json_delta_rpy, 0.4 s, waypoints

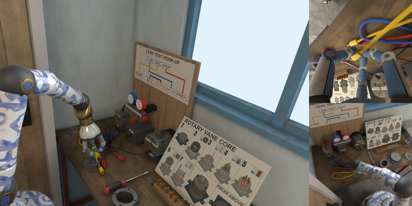R 460 61 886, 12 -25 -96, 98 17 8, 10, tips 0 -16 146, 8 8 143, -3 10 141. Base. Camera -36 -638 1536, 72 56 -41, 65 -75 10

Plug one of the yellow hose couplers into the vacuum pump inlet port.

{"arm": {"position": {"x": 60.7, "y": 65.6, "z": -0.2}, "rotation": {"roll": 0.2, "pitch": -0.1, "yaw": 28.2}, "grip": 0.17, "thumb": {"thumb_x": 0.0, "thumb_y": 30.2, "thumb_z": -19.4}, "index": {"index_x": -28.8, "index_y": -20.9, "index_z": -27.9}, "middle": {"middle_x": 22.9, "middle_y": -21.0, "middle_z": -24.0}}}
